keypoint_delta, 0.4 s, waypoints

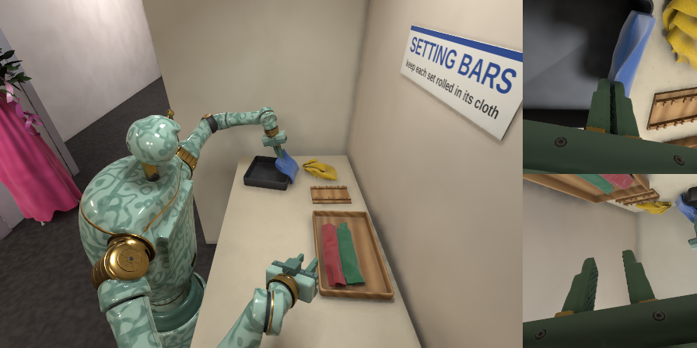R 88 572 419, 51 35 78, -86 15 49, 29. L 57 664 1107, 27 96 -8, 93 -28 -25, 3. Base. Camera 786, -3 57 82, 100 5 0

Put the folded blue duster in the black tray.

R500500500 L413562525533483491543487488 B500500500
